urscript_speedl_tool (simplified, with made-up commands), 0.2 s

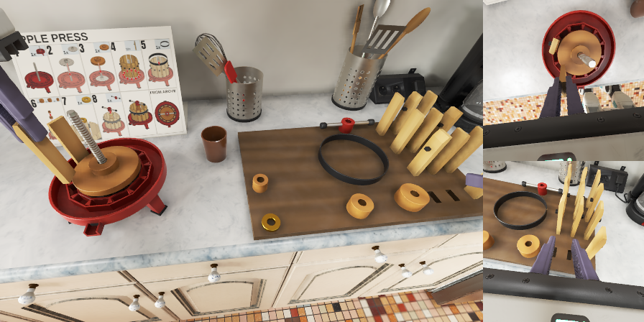R 476 342 277, -14 61 78, 99 0 17, 34. L -341 230 282, 1 100 -1, 99 -1 11, 11. Base. Head 1 46. Camera 456, 0 72 69, 100 0 0

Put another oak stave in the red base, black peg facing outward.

right: speedl(in_tool([-0.083, 0.193, -0.037, -0.11, 0.03, 0.10]), a=5)
right: rq_move(187)
left: speedl(in_tool([0.075, -0.068, 0.009, -0.01, 0.01, 0.03]), a=5)
left: rq_move(255)
set_base([0.000, 0.000, 0.00])
set_head([0.00, 0.00])
